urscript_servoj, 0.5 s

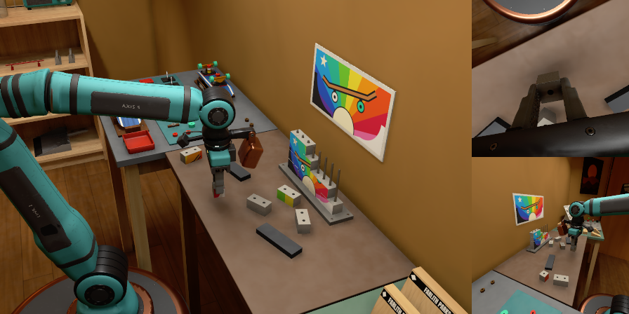R joints 25 -25 125 0 80 -3, 367 -139 63, 0 0 -100, 36 93 0, 29. Camera -141 -1042 801, 45 72 -53, 85 -53 0
servoj([0.4283, -0.4378, 2.1831, 0.0029, 1.3977, -0.0579])
rq_move(188)

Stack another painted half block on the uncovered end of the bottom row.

servoj([0.4944, -0.2416, 1.9190, -0.0042, 1.4608, 0.4619])
rq_move(255)
